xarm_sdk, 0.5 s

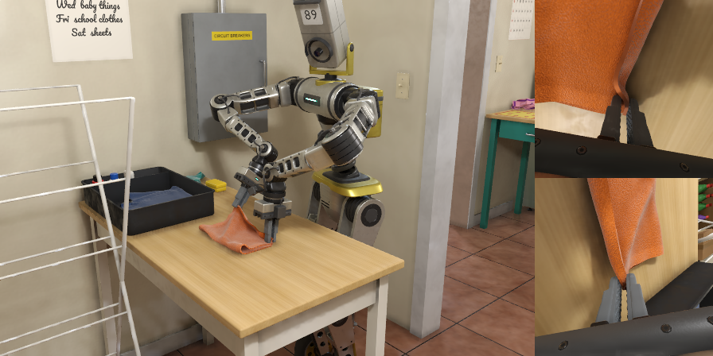R 380 -14 63, 60 16 -79, 76 20 62, 9. L 348 194 16, 11 2 -99, -96 -25 -11, 9. Base. Camera 901 1529 631, -36 -89 -28, -92 38 -1
right.set_servo_cartesian([380.2, -14.1, 63.3, 141.8, -0.1, 104.8])
right.set_gripper_position(67)
left.set_servo_cartesian([348.1, 193.7, 16.2, -173.6, -0.2, -75.5])
left.set_gripper_position(71)
base.move(0.0, 0.0, 0.0)

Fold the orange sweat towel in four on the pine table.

right.set_servo_cartesian([380.5, -14.0, 63.1, 141.8, -0.1, 104.8])
right.set_gripper_position(61)
left.set_servo_cartesian([353.4, 196.4, 13.4, -174.0, -0.1, -75.3])
left.set_gripper_position(32)
